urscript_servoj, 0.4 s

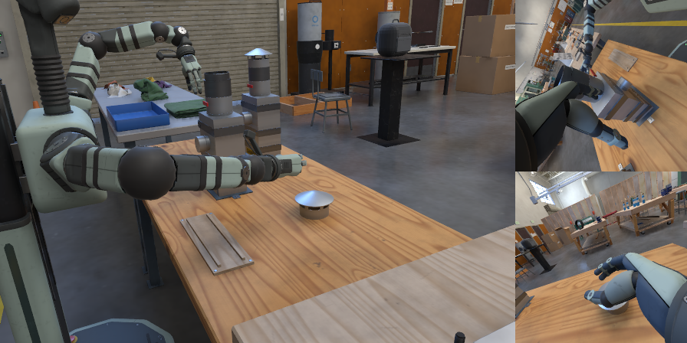R joints 119 70 47 111 -3 10 -7, 588 -217 177, 39 86 -32, 92 -40 2, 31, tips 13 18 105, 20 61 106, 5 62 106, -8 34 56. L joints 160 37 26 82 27 -77 -107, 473 250 327, 11 -1 -99, -1 100 -1, 81, tips 12 10 103, 20 -87 105, 5 -89 106, -9 -34 55. Torso joints 573. Base. Camera 114 -1109 521, 37 86 -34, 91 -41 -4
servoj([2.0731, 1.2162, 0.8197, 1.9429, -0.0572, 0.1695, -0.1162]) # right
rq_move(156) # right
set_thumb([0.013, 0.018, 0.105]) # right
set_index([0.020, 0.061, 0.106]) # right
set_middle([0.005, 0.062, 0.106]) # right
set_ring([-0.008, 0.034, 0.056]) # right
servoj([2.8011, 0.6511, 0.4574, 1.4242, 0.4741, -1.3438, -1.8667]) # left
rq_move(0) # left
set_thumb([0.012, 0.010, 0.103]) # left
set_index([0.020, -0.087, 0.105]) # left
set_middle([0.005, -0.089, 0.106]) # left
set_ring([-0.009, -0.034, 0.055]) # left
set_torso([0.573])
set_base([0.000, 0.000, 0.0000])

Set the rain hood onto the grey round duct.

servoj([2.1054, 1.4483, 0.7470, 2.0049, -0.0695, 0.1761, -0.2465]) # right
rq_move(50) # right
set_thumb([0.013, -0.001, 0.105]) # right
set_index([0.020, 0.080, 0.106]) # right
set_middle([0.005, 0.080, 0.106]) # right
servoj([2.7955, 0.6486, 0.4579, 1.4188, 0.4723, -1.3446, -1.8671]) # left
set_thumb([0.013, 0.010, 0.104]) # left
set_index([0.020, -0.088, 0.105]) # left
set_middle([0.005, -0.090, 0.106]) # left
set_base([0.000, 0.000, 0.0001])
